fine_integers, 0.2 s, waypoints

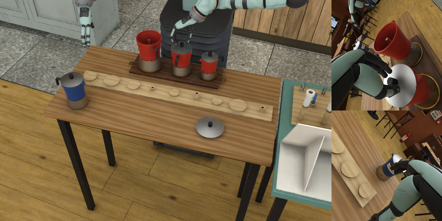R 457 -336 972, 0 0 -100, 97 25 0, 81, tips 13 -22 96, 18 101 97, 3 102 98. L 372 15 959, 7 1 -100, -34 94 -1, 27, tips 13 -20 104, 17 -59 105, 3 -60 106. Base. Camera 1501 292 1788, -66 -20 -73, -28 96 -1
45653,-33572,97150,-19169,-24825,-9,8060,1287,-2240,9629,1812,10097,9658,349,10168,9781,37237,1544,95905,-5337,30269,33,2653,1262,-2018,10439,1737,-5876,10481,329,-5986,10557,0,0,0

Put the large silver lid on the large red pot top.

45661,-33585,97143,-19171,-24827,1,8060,1250,-2212,9576,1817,10127,9622,353,10214,9773,37247,1550,95942,-5337,30268,32,3007,1271,-1870,10434,1737,-6085,10482,332,-6093,10556,1,-6,-2
